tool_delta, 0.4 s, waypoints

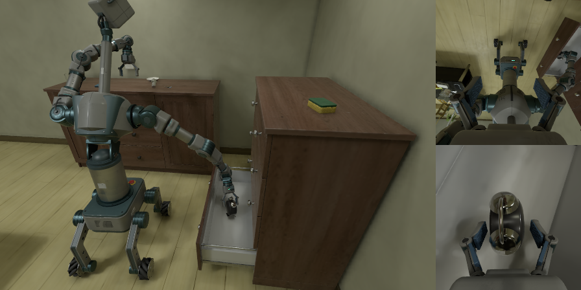R 79 1058 1030, 13 81 -58, -96 -6 -29, 83. L -604 298 1472, -1 95 -31, 100 0 -4, 96. Base. Camera 1240, 0 50 87, 100 1 0

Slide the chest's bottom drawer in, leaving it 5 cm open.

R530502394503501496500 L500500500500500500500 B500500500
